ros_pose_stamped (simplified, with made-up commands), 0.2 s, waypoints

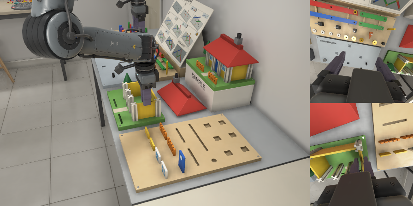R 210 -153 83, 1 0 -100, -1 -100 0, 17. L 300 280 196, 0 0 -100, 0 -100 0, 94. Base. Camera 2 -941 611, 24 80 -55, 95 -30 -1
right_pose: {position: {x: 0.2099, y: -0.1534, z: 0.0829}, orientation: {x: 1.000, y: -0.005, z: 0.003, w: 0.002}}
right_gripper: {position: 0.0171}
left_pose: {position: {x: 0.2996, y: 0.2798, z: 0.1964}, orientation: {x: 1.000, y: 0.000, z: 0.000, w: 0.000}}
left_gripper: {position: 0.0940}
base: {forward: 0.0000, left: 0.0000, turn_left: 0.000}

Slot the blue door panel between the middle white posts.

right_pose: {position: {x: 0.2103, y: -0.1589, z: 0.0938}, orientation: {x: 1.000, y: 0.008, z: 0.004, w: -0.002}}
left_pose: {position: {x: 0.2997, y: 0.2802, z: 0.1963}, orientation: {x: 1.000, y: 0.000, z: 0.000, w: 0.000}}
